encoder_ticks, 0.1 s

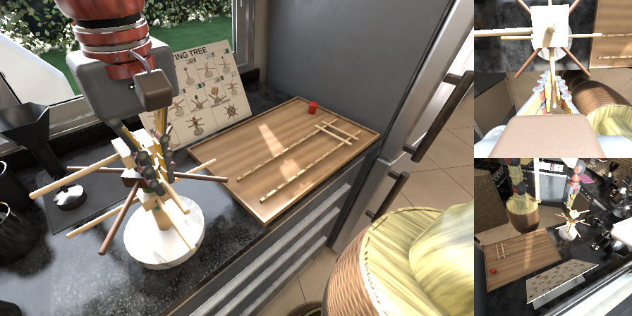R joints -45 -3 24 96 0 63 41, 385 354 282, 0 0 -100, 7 -100 0, 9. Torso joints 262. Camera 115 404 536, 61 -43 -67, -58 -81 -1
1536,2015,2319,3138,2045,2764,2518,9,262

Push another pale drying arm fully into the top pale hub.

1540,2021,2317,3132,2045,2766,2515,0,262
